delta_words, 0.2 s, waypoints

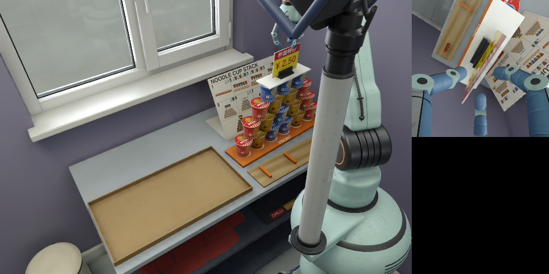R 292 545 1191, 5 100 -2, -58 5 81, 43, tips 0 -30 147, 26 15 147, -26 15 147. Base. Camera 1014, -3 65 76, 100 4 0

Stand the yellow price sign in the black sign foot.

R right 3 up 19 near 19 open 1t500499500i500500500m500500500
